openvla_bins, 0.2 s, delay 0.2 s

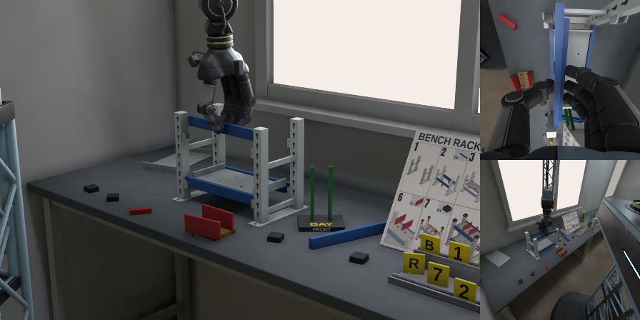R -35 -87 1752, 5 95 31, 71 -26 65, 14, tips 0 -20 175, 30 16 178, 0 17 178, -30 17 178. Camera 604, -1 -96 -27

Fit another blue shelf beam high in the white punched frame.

127 131 127 128 128 128 0 128 128 128 128 128 128 128 128 128 128 128 128
